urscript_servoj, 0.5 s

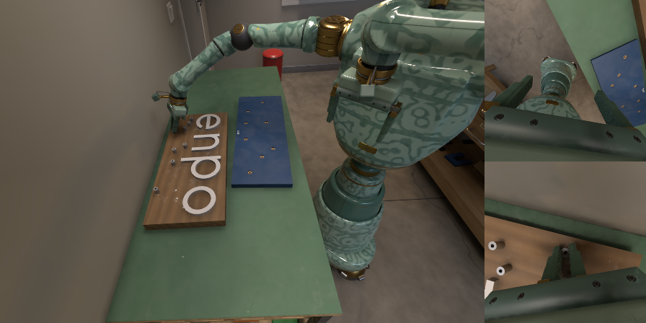R joints 92 74 -123 53 130 -45 2, 456 -701 59, 37 -12 -92, -35 -94 -1, 15. L joints 125 11 -95 104 -93 102 -122, 348 -16 333, 0 0 -100, 0 -100 0, 110. Torso joints 380. Base. Camera 842 97 698, -48 -49 -73, -66 75 -6
servoj([1.6039, 1.2920, -2.1441, 0.9215, 2.2694, -0.7934, 0.0349]) # right
rq_move(221) # right
servoj([2.1837, 0.1895, -1.6526, 1.8084, -1.6175, 1.7819, -2.1222]) # left
rq_move(0) # left
set_torso([0.380])
set_base([0.000, 0.000, 0.0000])

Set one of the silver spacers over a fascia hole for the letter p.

servoj([1.6914, 1.3394, -2.1455, 0.9891, 2.1844, -0.8538, 0.1158]) # right
rq_move(255) # right
servoj([2.1840, 0.1896, -1.6521, 1.8095, -1.6175, 1.7818, -2.1212]) # left
set_base([0.000, 0.000, 0.0006])
